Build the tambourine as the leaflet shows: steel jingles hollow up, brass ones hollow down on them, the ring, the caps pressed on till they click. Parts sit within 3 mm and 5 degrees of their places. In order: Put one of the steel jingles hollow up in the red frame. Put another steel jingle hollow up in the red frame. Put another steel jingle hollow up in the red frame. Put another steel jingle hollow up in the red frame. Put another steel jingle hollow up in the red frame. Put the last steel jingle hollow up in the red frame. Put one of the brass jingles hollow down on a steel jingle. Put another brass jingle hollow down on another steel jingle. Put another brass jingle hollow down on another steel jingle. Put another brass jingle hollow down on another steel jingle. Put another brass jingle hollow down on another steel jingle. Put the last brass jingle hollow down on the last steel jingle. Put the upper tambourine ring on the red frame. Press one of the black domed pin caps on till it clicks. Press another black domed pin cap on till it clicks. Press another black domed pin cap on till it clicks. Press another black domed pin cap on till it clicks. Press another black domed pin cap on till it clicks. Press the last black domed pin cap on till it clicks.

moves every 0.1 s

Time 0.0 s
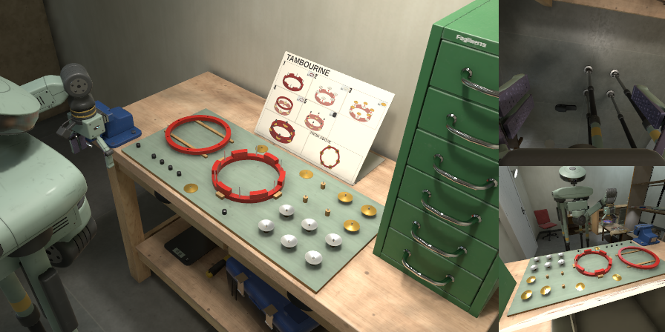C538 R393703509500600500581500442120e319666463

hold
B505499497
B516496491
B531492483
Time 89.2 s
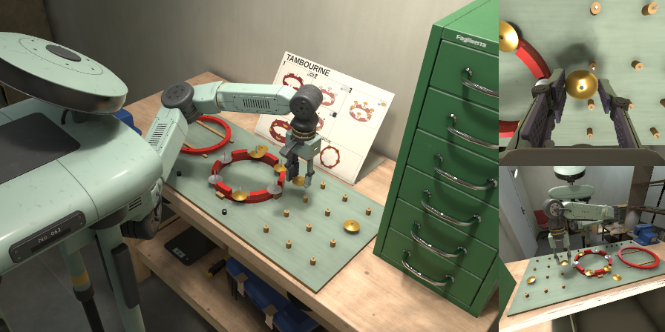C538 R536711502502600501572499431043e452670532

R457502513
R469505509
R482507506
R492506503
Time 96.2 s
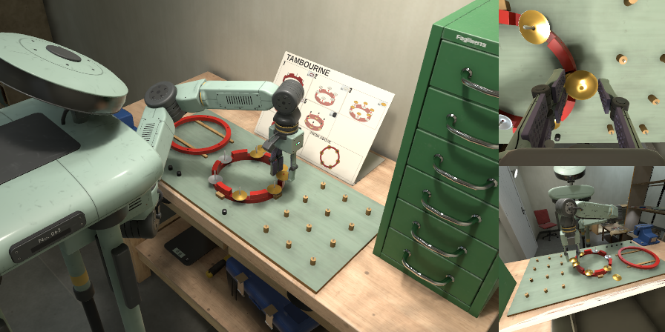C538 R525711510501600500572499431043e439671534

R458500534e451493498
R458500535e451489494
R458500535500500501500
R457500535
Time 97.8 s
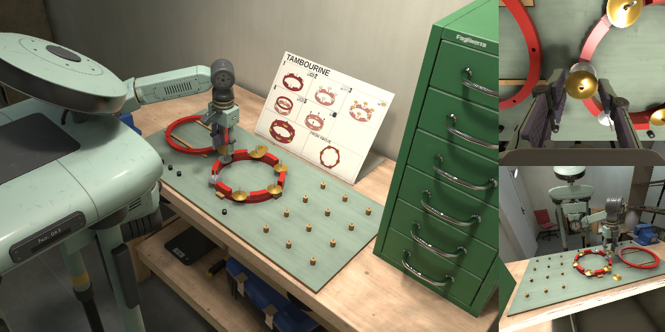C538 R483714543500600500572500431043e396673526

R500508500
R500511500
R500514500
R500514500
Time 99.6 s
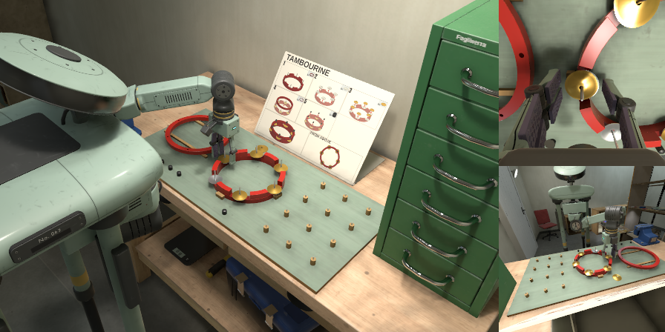C538 R483723543500600500572500431054e395678527

R500484500
R504477502500496500500
R511475507500491500500
R519479513500487500500
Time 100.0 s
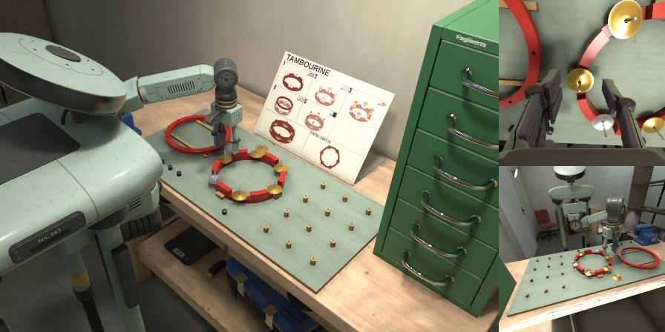C538 R486713545500600500579500438054e398673527

R528485520500483500500
R533493523500482500500
R533499523500482500500
R533503523501481500500
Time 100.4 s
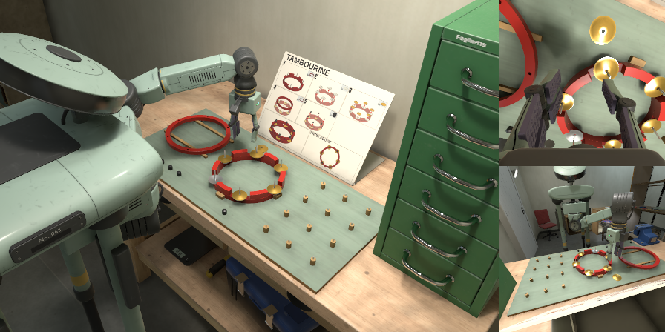C538 R500710555500600499593500462054e413668531

R532507523501481500500
R529513520501483499500
R524521517501485499500
R516524512501488500500
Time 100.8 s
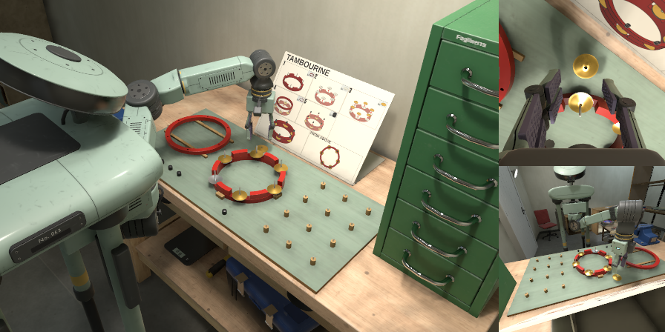C538 R511717563500600499599500486054e427670533

R508523506501491500500
R503517502501494499500
hold
R500501500
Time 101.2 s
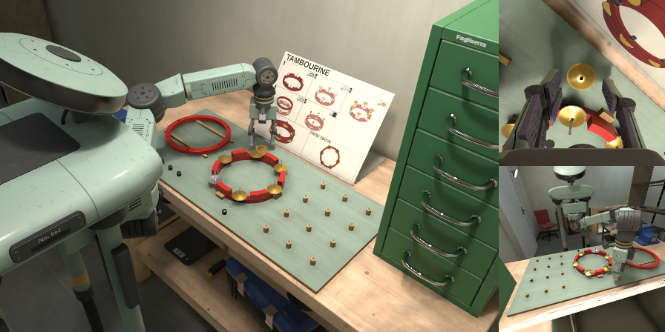C538 R513722564500600500600500493054e428673534

R500500501500500500500
hold
hold
R500507500500498500500
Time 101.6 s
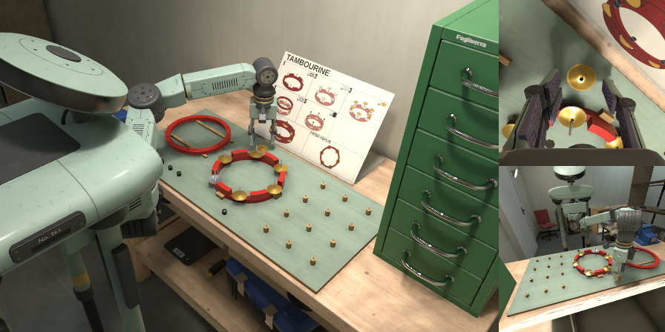C538 R513722564500600500600500494054e428673534

R500513501500497500500
R499513501500497500500
R499508501
R500506500
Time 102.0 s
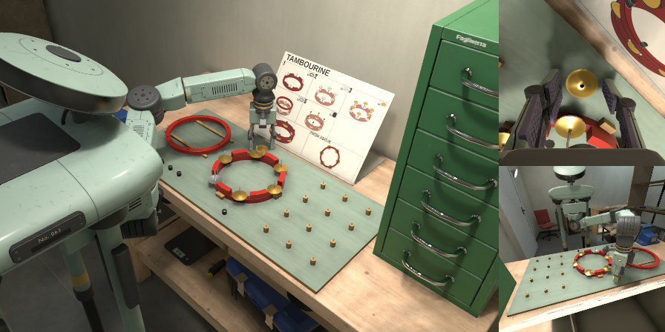C538 R512727565500600500600500497054e428675535

R500505500
R500503500
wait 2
R500503500500500500490
R500503500500500500490
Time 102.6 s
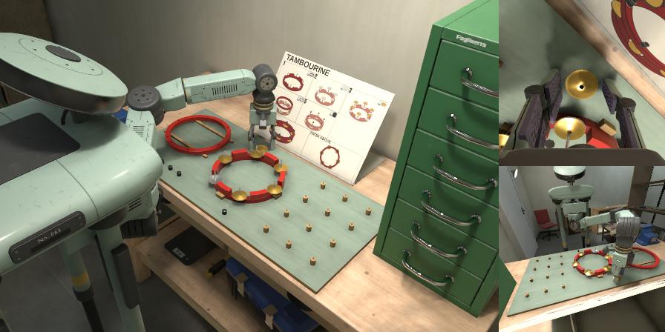C538 R513728565500600500600500497053e428675535

R500503500500500500490
R500503500500500500490
R501503500500500500493
hold
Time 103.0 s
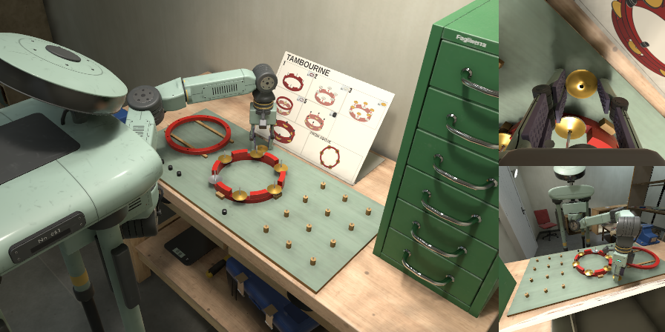C538 R512727565500600500600500497041e428675535

hold
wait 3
R501502500500494499511
R501501500500489499500
R500500500500488500500
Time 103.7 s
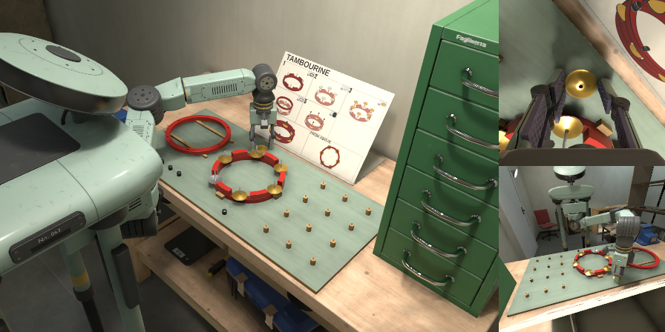C538 R513728565500600500600500506048e427675535

R500500500500488500500e501495499
R500501500500492500500
R500503500
hold
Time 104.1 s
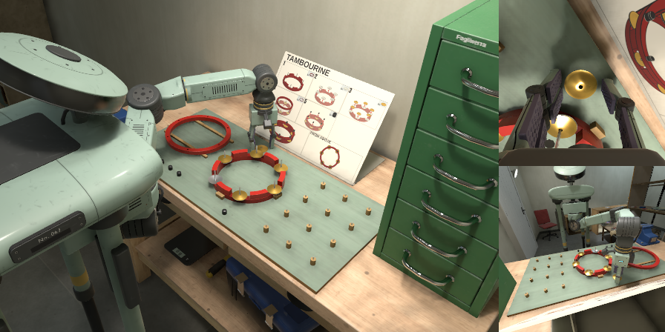C538 R513728565500600500599500517052e428673535

hold
R500503500500500500487
hold
hold
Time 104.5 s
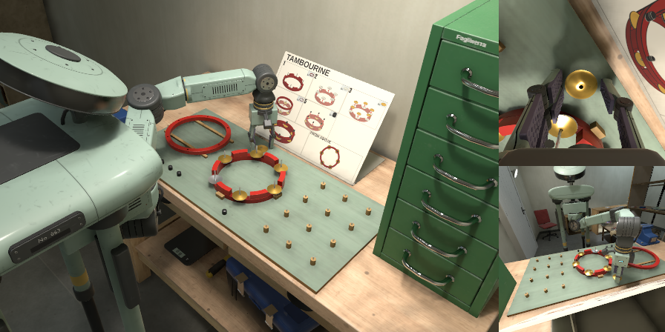C538 R512728565500600500599500517046e428673535

hold
hold
hold
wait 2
R501501500500499499510
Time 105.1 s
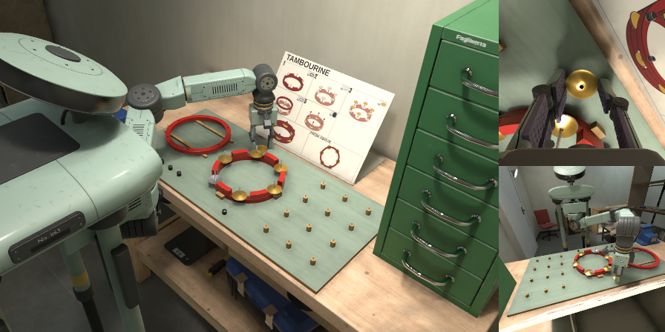C538 R512728565499600500598500517042e428673535

R501500500500498499500
R500500500500497499500
R500500500500497500500
R500501500
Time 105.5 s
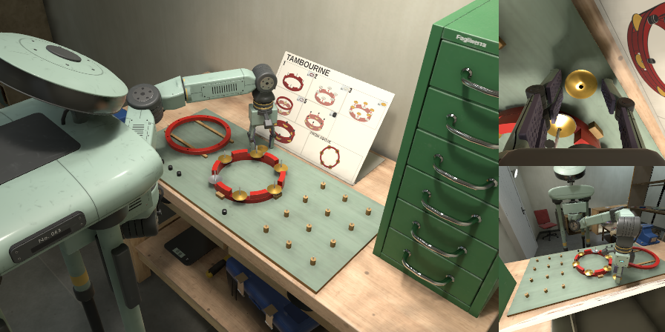C538 R513728565500600500598500521052e428673535

R500503500
hold
hold
R500503500500500500488
hold
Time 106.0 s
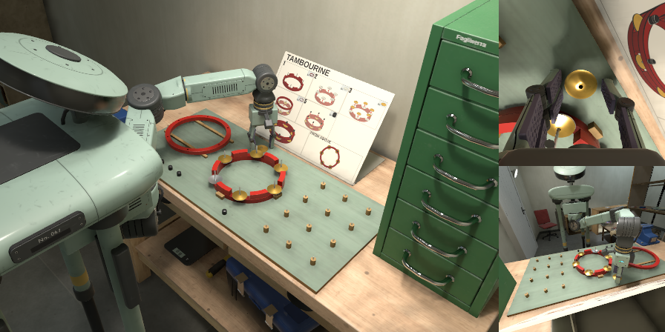C538 R513728565500600500598500521052e428673535

hold
hold
hold
hold
hold
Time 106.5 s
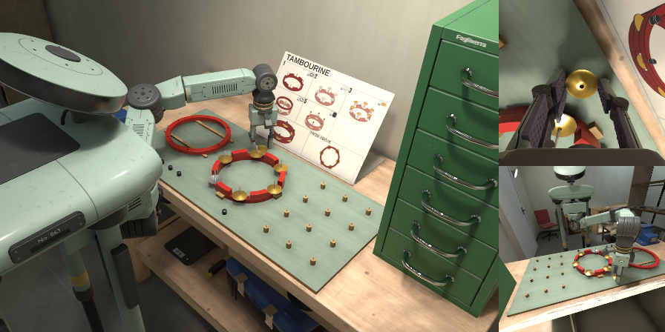C538 R512728565500600500598500521042e428673535

hold
R501501500500505499510
R501500500500511499500
R500500500500513500500
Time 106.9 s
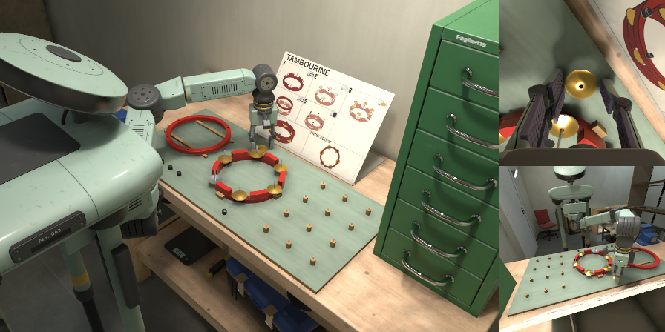C538 R513728565500600500599500511051e427674535

R500499500500512500500
R500501500500507500500
R500503501
R500503500
hold
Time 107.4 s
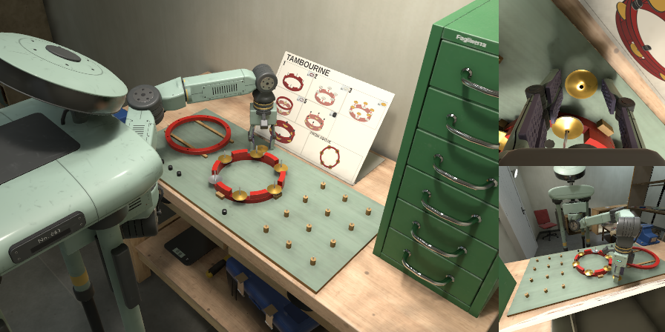C538 R513728565500600500600500502052e428674535

hold
R500503501500500500490
R500503501500500500490
R500503500500500500490
R500503500500500500491
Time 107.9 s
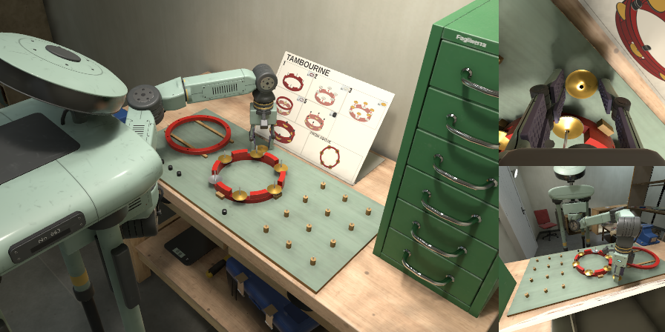C538 R512728565500600500600500502044e428674535

hold
hold
hold
hold
R500502500500497500511
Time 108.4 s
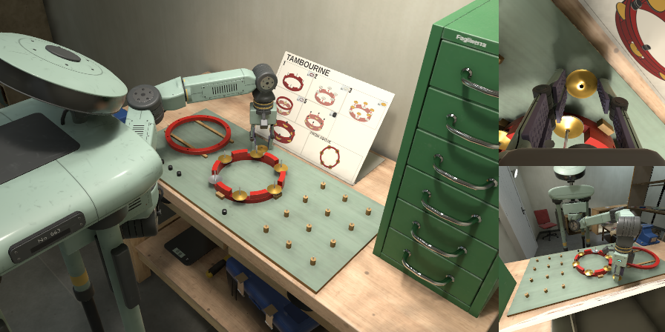C538 R512727565500600500600500502041e428674535

R500500500500494500500
R500500501500493500500
R500500500500494499500
R501502500
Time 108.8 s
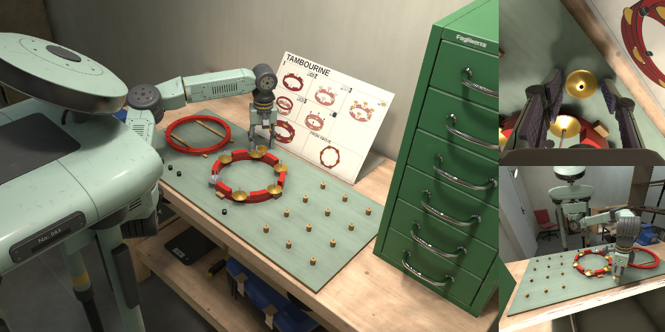C538 R512727565500600500599500511052e427674535

R500503500500499500500
R500503500
hold
hold
R500503500500500500487
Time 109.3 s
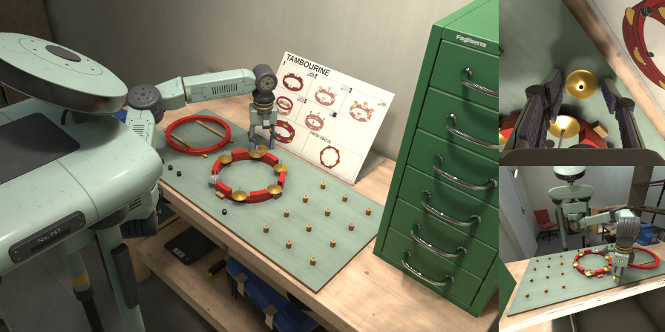C538 R513728565500600500599500512052e428674535

hold
hold
hold
hold
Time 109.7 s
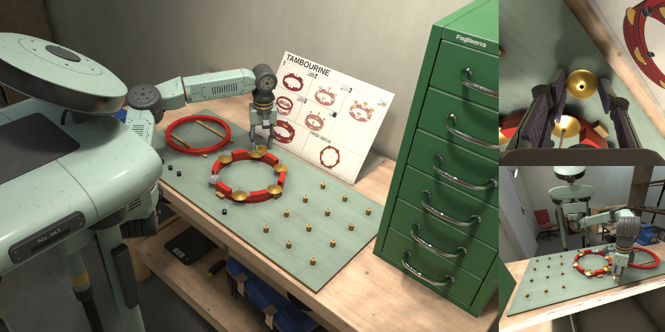C538 R512728565500600500599500512042e428674535

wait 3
R501502500
R501500500
R501496500
R501493500
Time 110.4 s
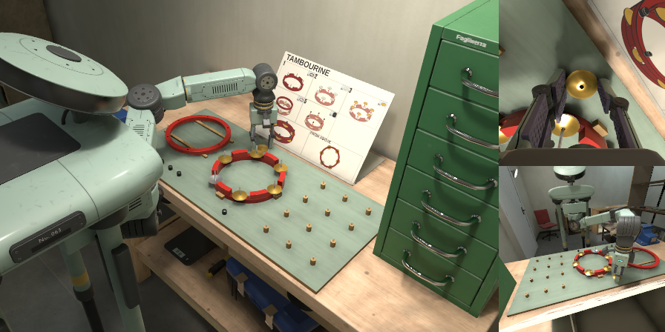C538 R513727565500600500599500512042e428674535

R500494500
hold
hold
hold
R499491499
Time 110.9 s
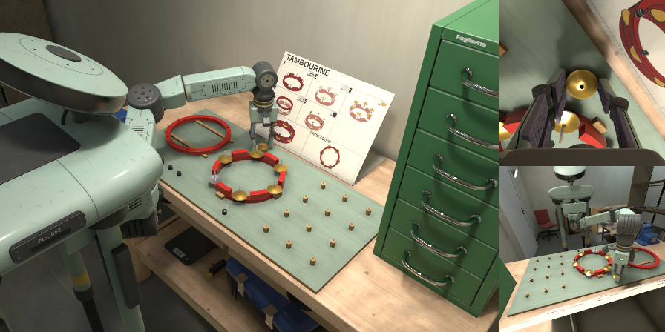C538 R513725565500600500599500512042e428673534

R498481498500499500500
R495475494500498500500
R491475488500498500500
R485479481500498500500
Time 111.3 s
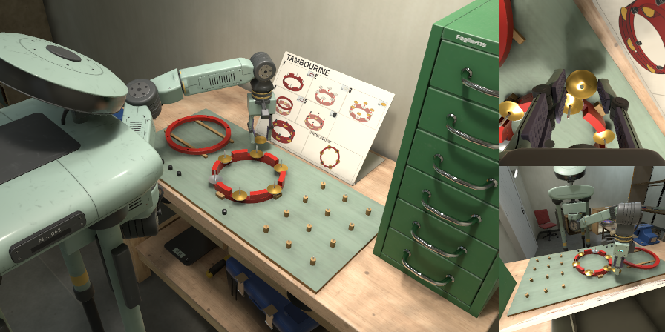C538 R510716562500600500599500514042e426668533

R480483474500497500500
R474489467499497500500
R471493463499497500500
R469497460499496501500
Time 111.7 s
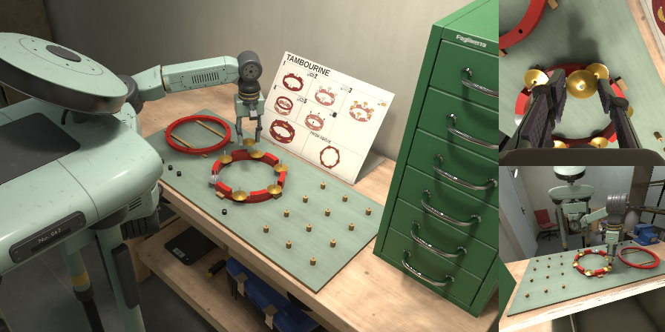C538 R500710548501600501598499518042e412664529

R468499458499496501500e464491485
R468500460499496500500
R467501459499496500500
R469501460499497501500
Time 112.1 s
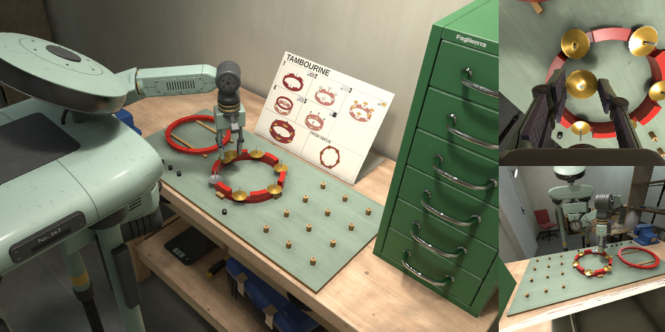C538 R486710530501600501597499525042e396661521

R472502463499497501500
R479505472
R488507484499499500500
R495506493
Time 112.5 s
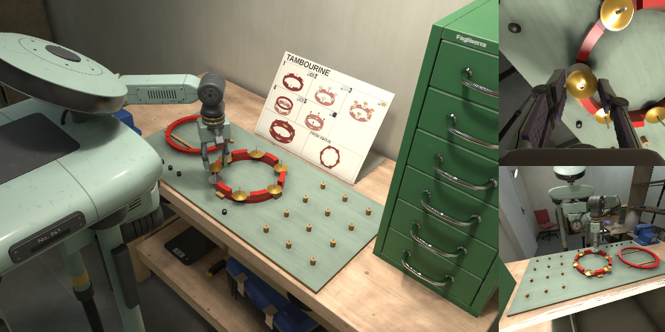C538 R477712518501600501596499528042e387661516

R498502498
hold
R500500500499500501500
hold
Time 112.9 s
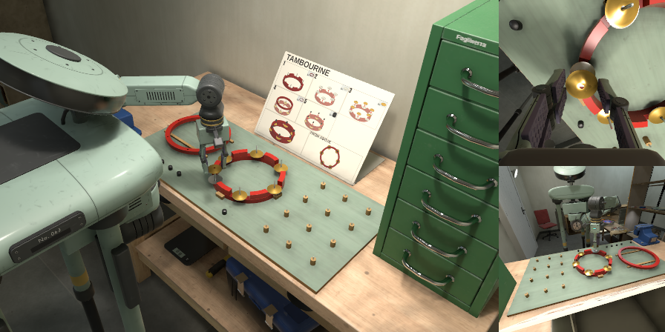C538 R476712517500600500596500528042e387661516

hold
R500501500
R501503500
R501506500
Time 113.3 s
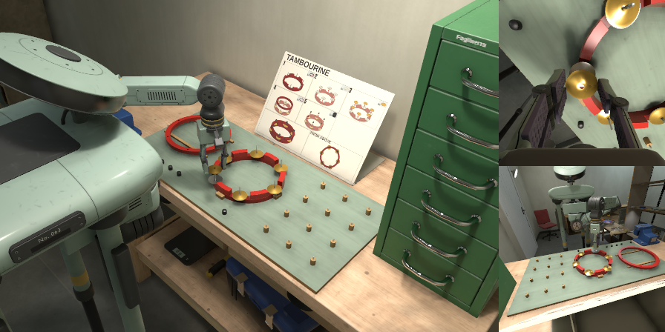C538 R477713517500600500596500528042e387662516

R500509500
R500513500e497502500
R500515500
R500514500
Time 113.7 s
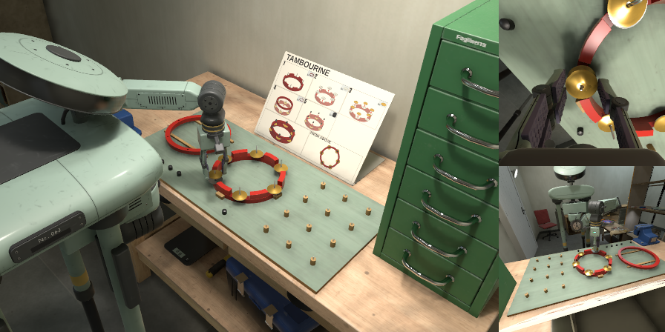C538 R477718517500600500596500528042e387663517

R500513500
R500508500
R500505500
hold
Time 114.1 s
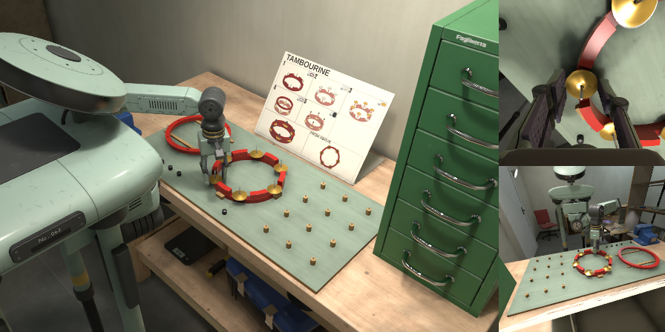C538 R477722517500600500596500528042e387664517

hold
R500500500
hold
hold
hold
R500500500500500500510
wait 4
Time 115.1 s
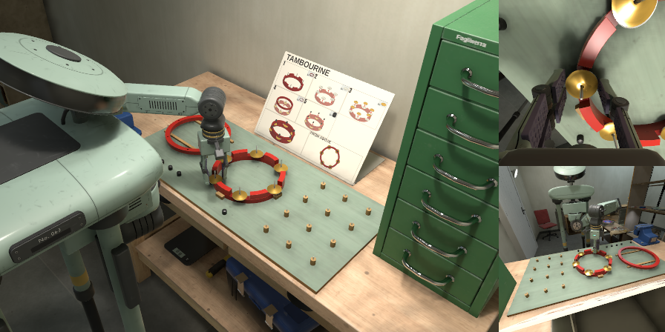C538 R477722517500600500596500528044e386664517

hold
hold
hold
R500497500
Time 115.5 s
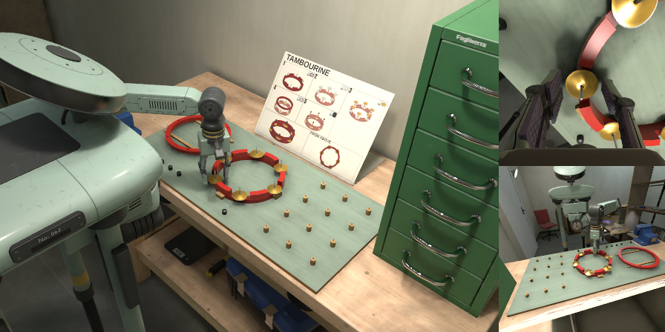C538 R477722517500600500596500528052e386664517

R500488500500499499500
R498480503500498499500
R493476508500496500500
R487478516500493501500
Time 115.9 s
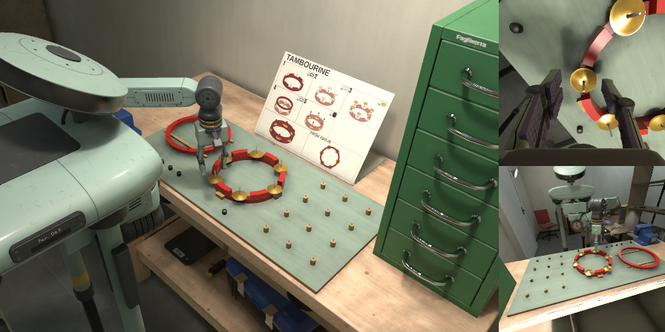C538 R475713520500600500595500532052e385662515

R479484526500491500500
R472492534500490500500
R468497539500488500500e480505486
R468499540500487500500e483503487
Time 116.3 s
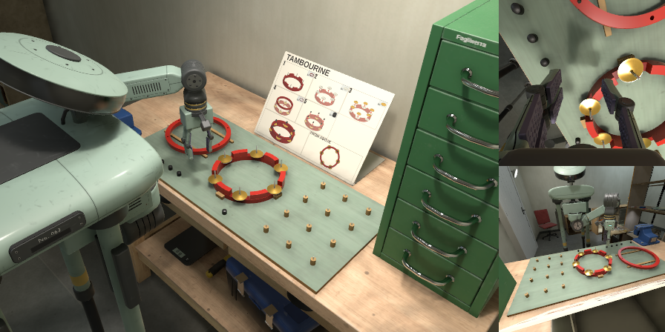C538 R462710535501600500588500548052e377664510

R466500541500487501500
R466501541501487501500
R467503541501487500500
R469506538501488500500
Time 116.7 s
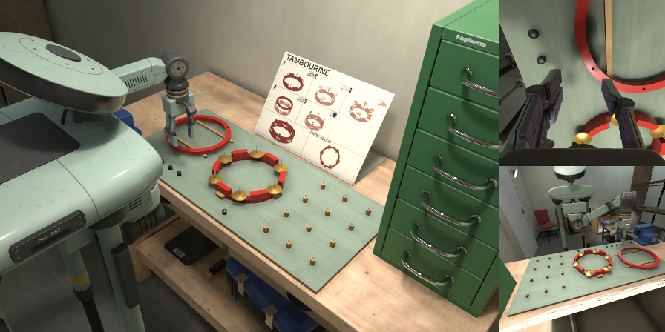C538 R447711552501600500577499564052e372666506

R475512531501490501500
R482518523501492501500
R491519513501495500500
R496516505501497500500
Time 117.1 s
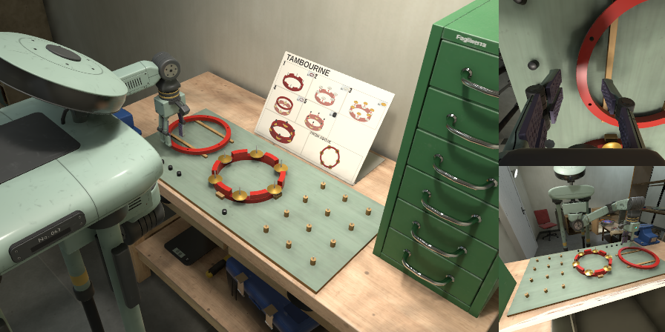C538 R440718561501600500570499572052e370670506

hold
R500502500
R501500500500500500500
hold
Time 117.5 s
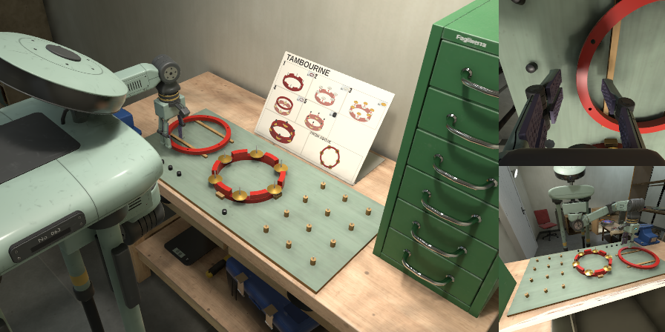C538 R440719561500600500569499572052e369671506

R501503500500500500478
R500509501
R500514501
R500513501
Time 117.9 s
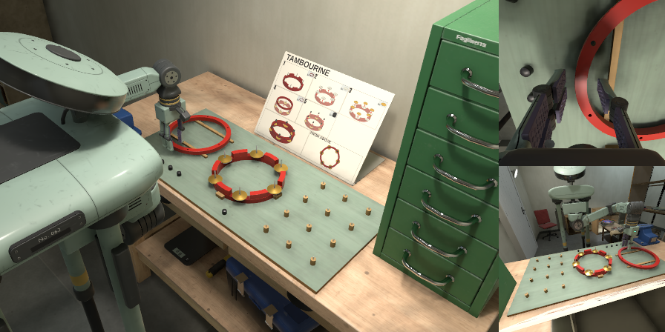C538 R440724561500600500569500572037e369673506

R500509500
hold
hold
hold
R500500500500500500470
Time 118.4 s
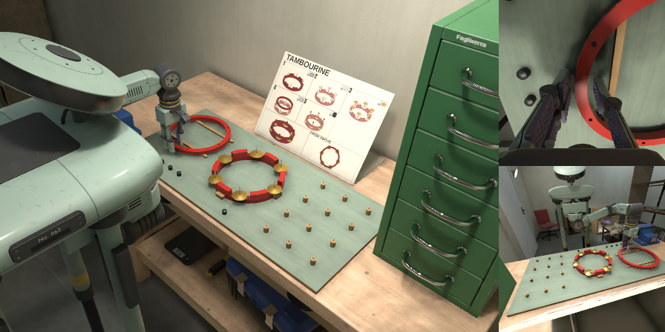C538 R440725561500600500569499572030e369674506

hold
hold
hold
hold
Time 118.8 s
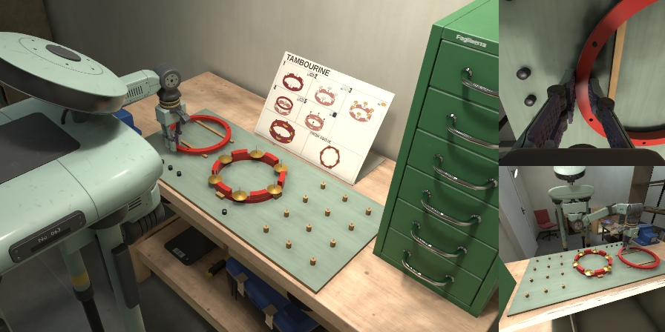C538 R440725561500600500569499572017e369674506

hold
hold
hold
R500497500
R500488500
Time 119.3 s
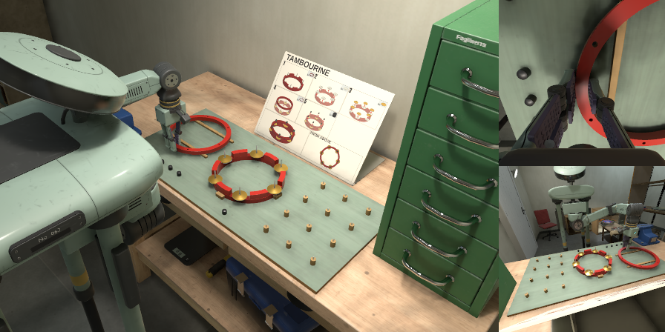C538 R440725561500600500569500572017e369674506

R501479499
R504473495
R509473489
R515478480e506483497
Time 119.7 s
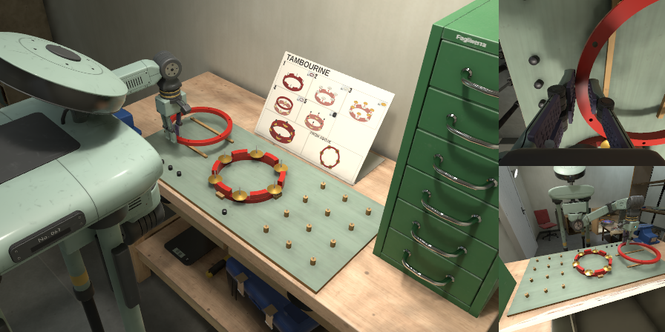C538 R442714559500600500569500572017e370669506

R522484471
R527491464
R531496461
R531499460
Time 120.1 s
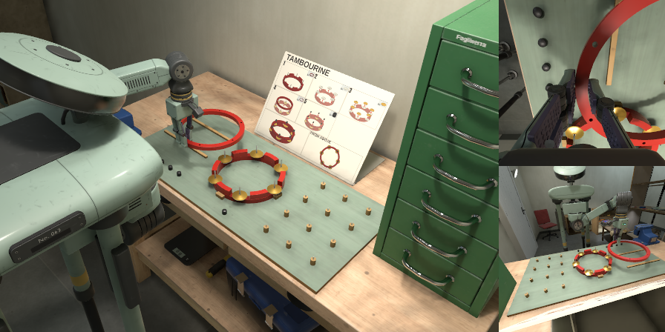C538 R454710544500600501569499572017e373662505

R532500459e512501512
R533500458e515504516
R533500458e518498515
R532500458e523501519
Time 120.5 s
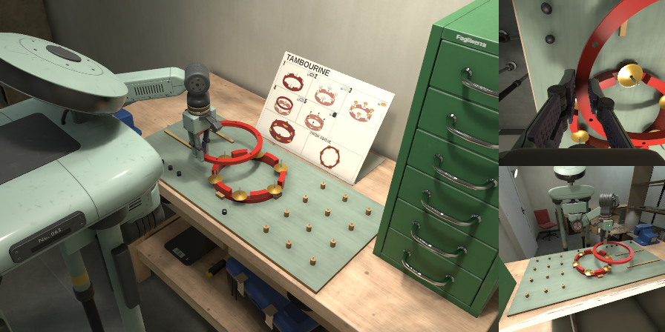C538 R468710526500600501569500572017e380661511

R531500460e526502520
R531501460e529495517
R528502465e529499518
R519505476e522508517
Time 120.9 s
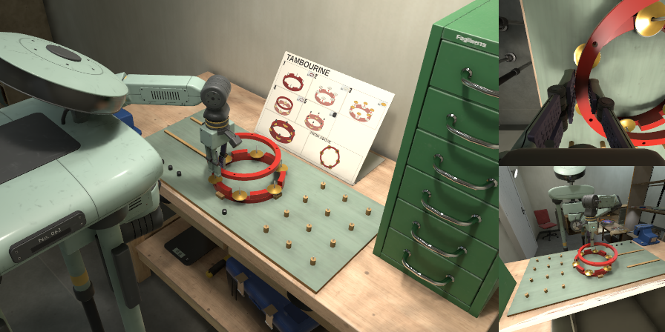C538 R481710509500600501569500572017e392660519

R511506486e513508511
hold
R501501499
hold
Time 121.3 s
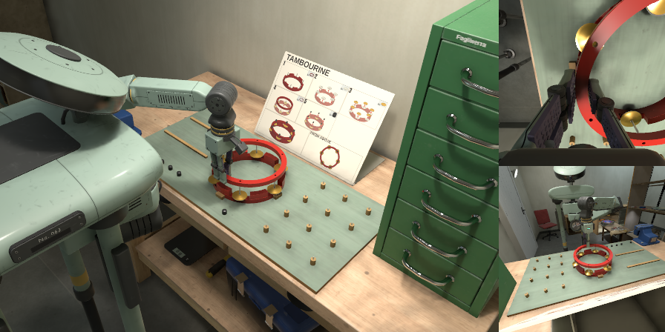C538 R484712506500600500569500572017e396662522

hold
hold
R500501499501500499500
R500502499
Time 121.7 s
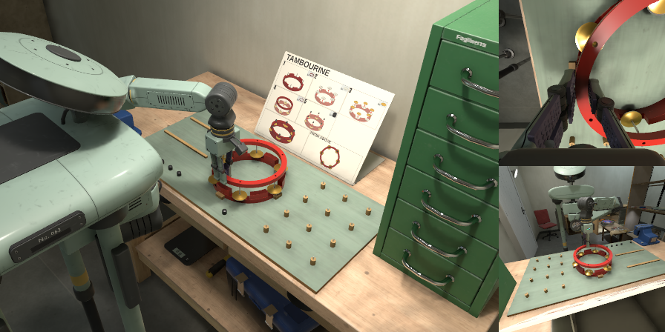C538 R484712505501600501569499572017e396662522

R500503500
R500505500
R500505500
R500504500
